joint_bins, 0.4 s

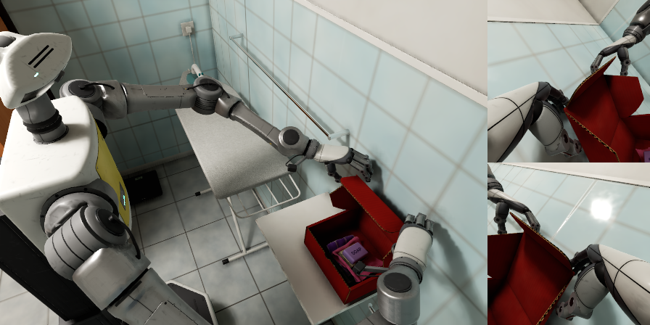R joints 29 50 -17 67 -61 33 111, 783 -365 278, 54 34 -77, 65 40 64, 65, tips 12 10 134, 25 92 135, 7 92 135, -11 92 132. L joints 71 25 -85 67 -35 -14 120, 790 -144 276, 46 -45 -77, -55 54 -64, 64, tips 12 -11 134, 25 -91 136, 7 -91 135, -11 -92 131. Torso joints 896. Base. Camera 262 -620 999, 24 67 -70, 92 -39 -6

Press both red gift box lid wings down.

127 128 127 130 127 126 129 161 128 128 128 128 128 128 128 128 128 128 128 128 129 127 126 128 130 126 128 157 128 128 128 128 128 128 128 128 128 128 128 128 128 128 128 128
